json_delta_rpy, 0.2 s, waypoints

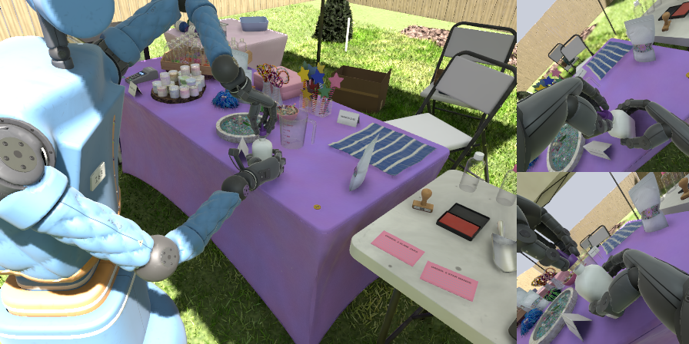R 548 275 58, -14 97 -21, 99 15 0, 56, tips 17 10 124, 27 82 125, 6 82 125, -16 81 121. L 547 281 148, 0 -1 -100, -87 -50 0, 19, tips 17 -28 124, 25 -63 125, 6 -64 125, -13 -57 121. Camera 530 -752 685, 0 83 -56, 100 0 0

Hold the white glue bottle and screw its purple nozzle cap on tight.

{"right": {"position": {"x": 0.4, "y": -0.1, "z": 0.8}, "grip": 0.44, "thumb": {"thumb_x": 2.2, "thumb_y": 18.9, "thumb_z": -2.0}, "index": {"index_x": -1.0, "index_y": -9.6, "index_z": -0.8}, "middle": {"middle_x": 0.0, "middle_y": -6.0, "middle_z": -0.9}, "ring": {"ring_x": 0.0, "ring_y": -3.2, "ring_z": 0.2}}, "left": {"position": {"x": -0.4, "y": -0.3, "z": -10.5}, "rotation": {"roll": 0.1, "pitch": 0.3, "yaw": -0.7}, "grip": 0.05, "thumb": {"thumb_x": 2.0, "thumb_y": -11.0, "thumb_z": -3.0}, "index": {"index_x": -1.0, "index_y": 7.4, "index_z": -2.3}, "middle": {"middle_x": 0.0, "middle_y": 4.0, "middle_z": -2.0}, "ring": {"ring_x": -0.2, "ring_y": 0.1, "ring_z": 0.0}}}
